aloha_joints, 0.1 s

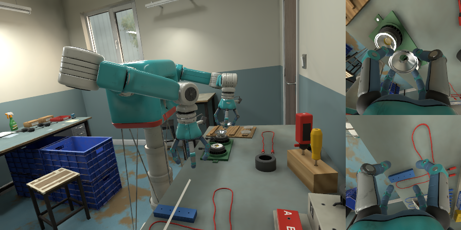R joints 53 98 -69 132 -94 70 -62, 304 -404 152, -1 -2 -100, 35 -94 1, 71, tips 0 -42 123, 42 0 123, 0 42 123, -42 0 123. L joints 69 23 -64 94 -101 97 85, 388 36 137, -14 -1 -99, 99 7 -14, 56, tips 0 34 123, 35 0 123, 0 -35 123, -35 0 123. Torso joints 513. Base. Camera 471 -1023 453, -31 92 -23, 95 29 -13
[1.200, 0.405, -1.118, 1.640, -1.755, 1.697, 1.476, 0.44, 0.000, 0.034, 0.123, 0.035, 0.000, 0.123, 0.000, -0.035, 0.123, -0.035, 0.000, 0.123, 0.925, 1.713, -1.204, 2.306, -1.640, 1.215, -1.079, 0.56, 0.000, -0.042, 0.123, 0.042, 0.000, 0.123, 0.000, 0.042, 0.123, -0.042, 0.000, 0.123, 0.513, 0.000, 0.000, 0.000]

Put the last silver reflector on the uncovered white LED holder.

[1.251, 0.246, -1.161, 1.572, -1.748, 1.700, 1.418, 0.33, 0.000, 0.029, 0.121, 0.026, 0.000, 0.121, 0.000, -0.026, 0.121, -0.026, 0.000, 0.121, 0.925, 1.714, -1.204, 2.307, -1.640, 1.214, -1.079, 0.56, 0.000, -0.042, 0.123, 0.042, 0.000, 0.123, 0.000, 0.042, 0.123, -0.042, 0.000, 0.123, 0.513, 0.000, 0.000, 0.000]
